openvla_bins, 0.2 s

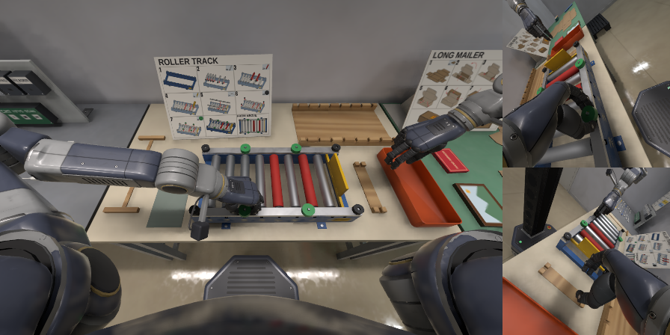R 431 -15 501, 0 56 83, -98 15 -10, 40, tips 14 19 124, 23 74 125, 6 74 126, -10 40 66, -21 39 60. L -18 119 494, 0 55 83, -98 15 -9, 28, tips 15 -24 124, 24 -66 125, 6 -66 125, -10 -43 56, -22 -42 51. Base. Head 0 56. Camera 561, 0 -56 -83

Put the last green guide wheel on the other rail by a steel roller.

128 128 128 128 128 128 107 128 128 128 128 128 128 128 128 128 128 128 128 128 128 128 128 127 127 128 128 128 81 128 133 129 128 123 128 128 124 129 128 128 128 128 128 128 128 128 128 128 128
